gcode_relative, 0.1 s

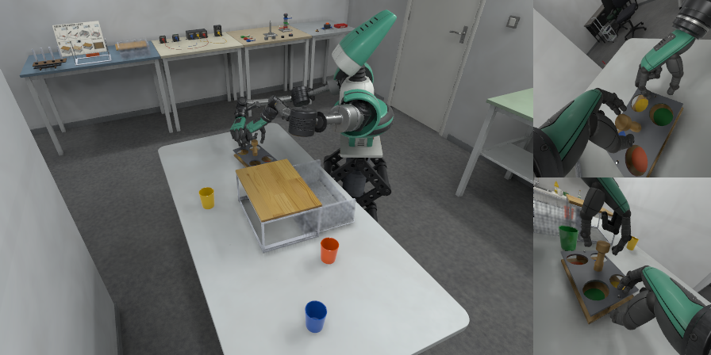R 541 56 48, -29 32 -90, 19 94 28, 40, tips 15 19 124, 24 74 125, 6 74 125, -10 41 66, -22 39 59. L 472 139 114, 0 -1 -100, -98 -21 1, 47, tips 15 -16 124, 24 -78 126, 6 -78 125, -10 -40 66, -21 -39 60. Base. Camera 156 1519 930, 15 -79 -59, -98 -17 -2

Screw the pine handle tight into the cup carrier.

T1 G91 G1 X0.0 Y0.0 Z0.0 A0.0 B0.0 C0.0 S38.4
T2 G91 G1 X0.0 Y0.4 Z-0.2 A0.0 B0.0 C11.7 S47.3
